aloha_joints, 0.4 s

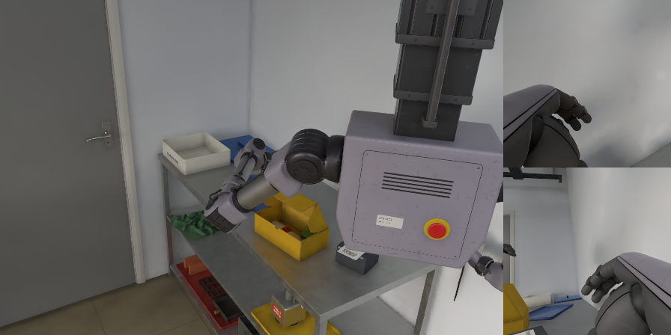R joints 0 20 81 120 -55 -60, 473 -169 1003, 21 89 -41, 78 11 62, 62, tips 15 8 125, 24 86 126, 5 86 126, -14 86 121, -36 86 110. L joints 13 43 96 101 -52 -52, 574 325 1165, 41 -50 -76, -56 52 -64, 80, tips 15 1 125, 25 -94 126, 5 -94 125, -15 -94 122, -37 -91 108. Torso joints 643. Base. Camera -896 97 1876, 87 24 -43, 28 -96 2
[0.225, 0.745, 1.672, 1.769, -0.904, -0.908, 0.83, 0.015, 0.001, 0.125, 0.025, -0.094, 0.126, 0.005, -0.094, 0.125, -0.015, -0.094, 0.122, -0.037, -0.091, 0.108, -0.005, 0.355, 1.419, 2.093, -0.953, -1.055, 0.65, 0.015, 0.008, 0.125, 0.024, 0.086, 0.126, 0.005, 0.086, 0.126, -0.014, 0.086, 0.121, -0.036, 0.086, 0.110, 0.643, 0.000, 0.000, 0.000]

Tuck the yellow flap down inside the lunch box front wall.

[0.227, 0.738, 1.642, 1.786, -0.916, -0.946, 0.83, 0.015, 0.000, 0.125, 0.025, -0.093, 0.126, 0.005, -0.094, 0.125, -0.015, -0.094, 0.122, -0.038, -0.093, 0.107, -0.005, 0.355, 1.420, 2.093, -0.952, -1.055, 0.65, 0.015, 0.008, 0.125, 0.024, 0.086, 0.126, 0.005, 0.086, 0.126, -0.014, 0.086, 0.121, -0.036, 0.086, 0.110, 0.643, 0.000, 0.001, -0.001]
